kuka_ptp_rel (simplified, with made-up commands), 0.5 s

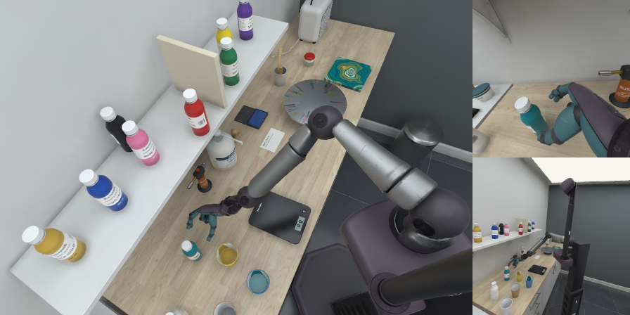R joints -22 89 51 83 -19 -16 9, 308 600 1039, -50 59 -64, 77 64 -1, 73, tips 15 3 124, 24 91 126, 6 92 126, -10 40 66, -22 39 59. Torso joints 957. Camera -41 457 2036, 52 -6 -85, -28 -96 -10

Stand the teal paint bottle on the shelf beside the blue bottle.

PTP_REL {A1 -5.51, A2 5.06, A3 0.12, A4 -6.19, A5 -1.02, A6 -1.03, A7 -0.59}
GRIP(73.5)
